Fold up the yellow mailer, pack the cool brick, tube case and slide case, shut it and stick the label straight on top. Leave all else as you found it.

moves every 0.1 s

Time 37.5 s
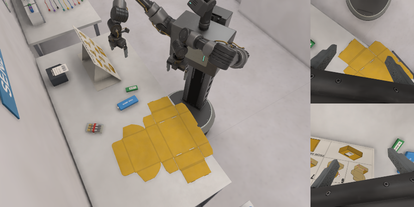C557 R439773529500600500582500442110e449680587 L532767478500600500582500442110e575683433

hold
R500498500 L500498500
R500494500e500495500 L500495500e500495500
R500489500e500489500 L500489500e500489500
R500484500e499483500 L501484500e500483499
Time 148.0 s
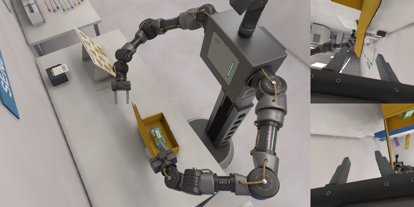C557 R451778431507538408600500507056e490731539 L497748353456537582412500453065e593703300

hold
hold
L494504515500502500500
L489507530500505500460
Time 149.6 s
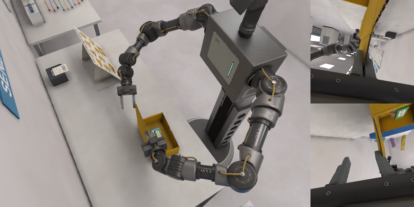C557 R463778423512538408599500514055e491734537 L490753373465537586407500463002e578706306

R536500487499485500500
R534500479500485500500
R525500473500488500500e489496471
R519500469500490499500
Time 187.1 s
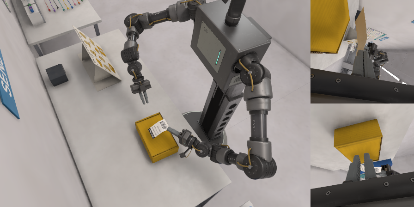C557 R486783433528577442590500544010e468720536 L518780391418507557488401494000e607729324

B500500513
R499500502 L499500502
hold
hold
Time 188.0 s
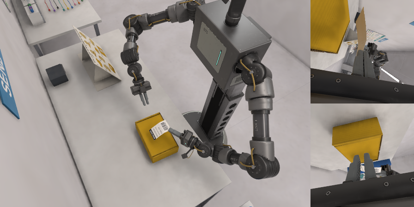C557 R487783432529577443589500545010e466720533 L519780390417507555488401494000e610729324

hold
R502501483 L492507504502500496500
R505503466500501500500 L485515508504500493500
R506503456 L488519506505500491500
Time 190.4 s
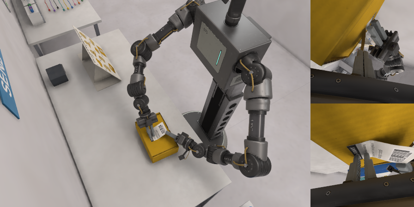C557 R496800389527576441590501543010e480730489 L516795393420520557465408483004e605734327

hold
L502500499
L506499495499500501500
L514497490
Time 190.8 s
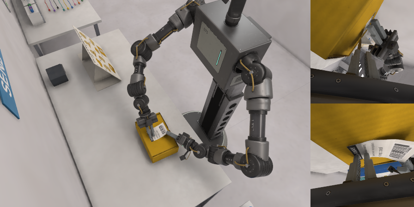C557 R496800389527576441590501543010e480730489 L517794392420520557465408483012e606734326

L521494487499500502500
L524491485499501503500e518485493
R502500502 L525486484499501504500
R507492504 L525481484498500506500
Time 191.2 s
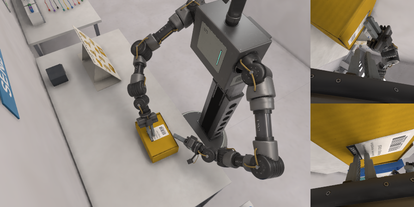C557 R496800389527577442590501543010e480730489 L527791386420518557469406485012e614728323

R514489507 L527478484497500507500
R522494510 L529475484496500508500
R522504510 L523480488497500506500
R514512507 L512490494
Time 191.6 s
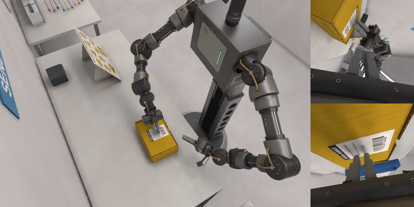C557 R504799393527577442591501542010e479732493 L538781380418513556478403490012e625719321

R504512503
R500508500 L498500500500500501500
R502500501
R506491503
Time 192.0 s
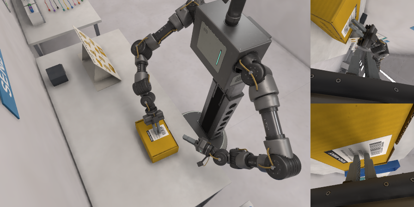C557 R505800393527577442591501542010e480734494 L538781380418512556479403490012e625719321

R513489505
R520495509e498501506
R521506510
R512512506
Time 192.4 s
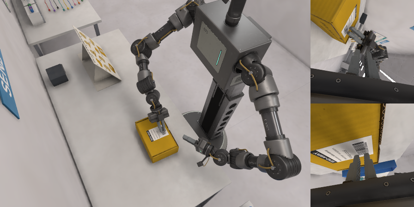C557 R511799396527577442591501542010e479734496 L538781380418512556479403490012e625719321

R504512502 L500500500
hold
hold
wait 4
L499501499
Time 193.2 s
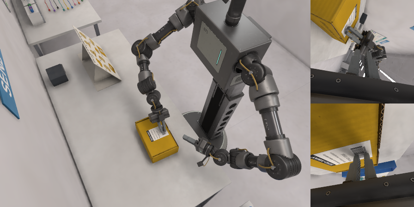C557 R512801397527576441591501542010e480736497 L538781380418512556479403490012e625719321

hold
hold
hold
R498491502 L506495495500500500540
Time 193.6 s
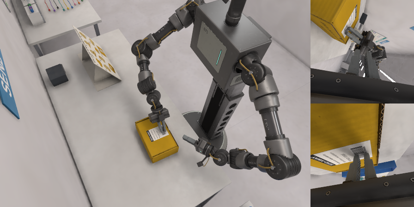C557 R512801397527576441591501542010e480736497 L538781380418512556479403490012e625719321

R494479505501500499540 L512491491500500500540
R483473516500500499540 L517489488500500500540
R474478530500500500540 L517489489500500500532
R465483540500500500534 L517489490
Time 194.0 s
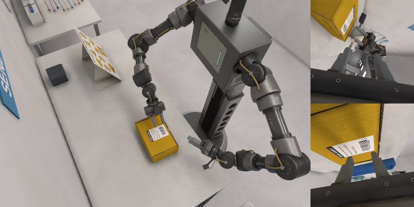C557 R504792405527577442591501542047e474731504 L545777375418512556479403490059e631713321

R463485542e482482542 L514490491
R462486544 L509494494
R463486543
R462487543 L501500499
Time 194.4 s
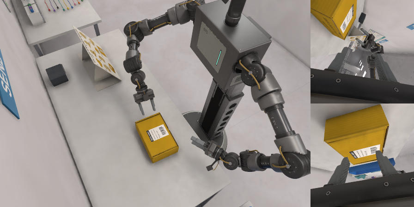C557 R489786423527577442591500542060e468724522 L548775373418512556479403490059e635709321

R464487540
R478492526
hold
R500500500
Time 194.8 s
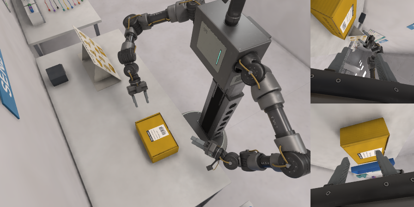C557 R481783432527576441591500542060e466720533 L548775373418512556479403490059e635709321

hold
R500500499
hold
hold
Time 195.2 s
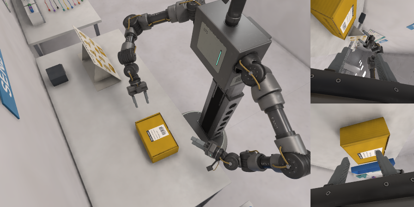C557 R481783431527577442591500542060e466720533 L548775373418512556479403490059e635709321

R500500501 L500499502
hold
R500500500
hold
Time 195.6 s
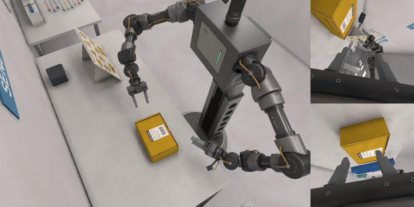C557 R481783432527577442591500542060e466720533 L548775373418512556479403490059e635709321

hold
hold
hold
hold
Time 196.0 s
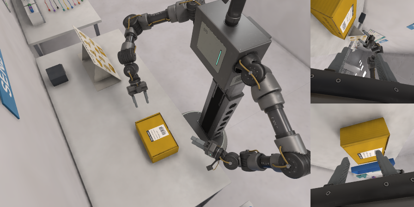C557 R481783432527577442591500542060e466720533 L548775373418512556479403490059e635709321

hold
hold
hold
hold
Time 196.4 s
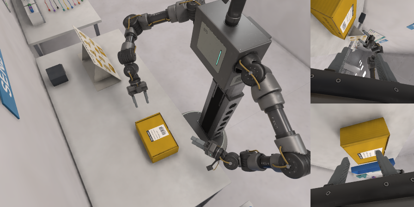C557 R481783432527577442591500542060e466720533 L548775373418512556479403490059e635709321

hold
hold
hold
hold
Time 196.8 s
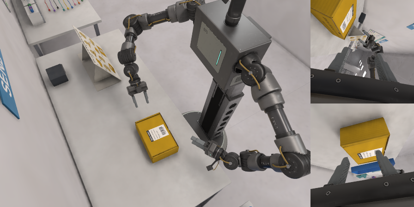C557 R481783432527577442591500542060e466720533 L548775373418512556479403490059e635709321

done
